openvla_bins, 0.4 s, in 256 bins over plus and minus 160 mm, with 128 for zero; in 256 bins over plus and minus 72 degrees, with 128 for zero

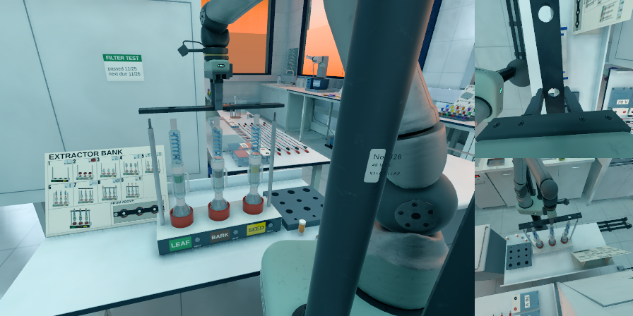R -61 -158 691, -1 93 36, -32 -34 88, 40. Base. Camera 569, 1 -93 -36

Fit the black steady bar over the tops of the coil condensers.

127 129 135 128 129 128 69 128 128 128
